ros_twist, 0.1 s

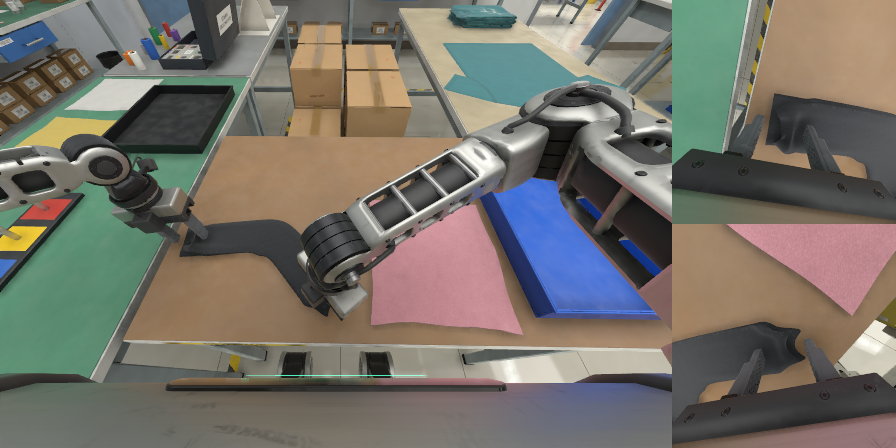R 246 13 825, 7 6 -100, -77 -63 -9, 56. L 378 329 825, 1 -9 -100, 9 -99 9, 56. Base. Head 0 55. Camera 112 0 1248, 57 0 -82, 0 -100 0

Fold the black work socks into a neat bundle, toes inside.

right_twist: {linear: {x: 0.005, y: -0.002, z: -0.036}, angular: {x: 0.00, y: 0.00, z: 0.00}}
right_gripper: {position: 0.056}
left_twist: {linear: {x: -0.002, y: 0.005, z: -0.038}, angular: {x: 0.00, y: 0.00, z: 0.00}}
left_gripper: {position: 0.056}
cmd_vel: {linear: {x: 0.000, y: 0.000}, angular: {z: 0.00}}
head: {pan: 0.00, tilt: 0.00}
